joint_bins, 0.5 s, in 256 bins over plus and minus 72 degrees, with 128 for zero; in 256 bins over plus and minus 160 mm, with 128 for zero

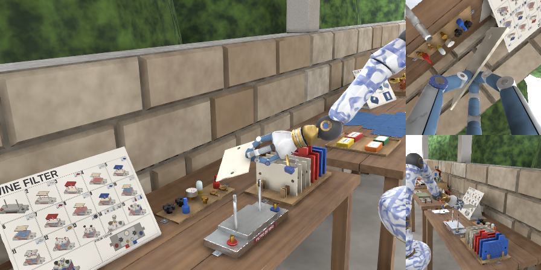R joints -48 18 -3 122 46 -33 -46, 545 341 226, 87 30 -39, 26 39 88, 0, tips 0 -10 146, 6 5 145, -5 5 145. Torso joints 481. Base. Camera -88 1308 630, 62 -73 -28, -77 -64 -5

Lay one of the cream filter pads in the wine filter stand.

106 157 137 123 157 60 160 9 128 128 128 128 128 128 128 128 128 128 128 128 128
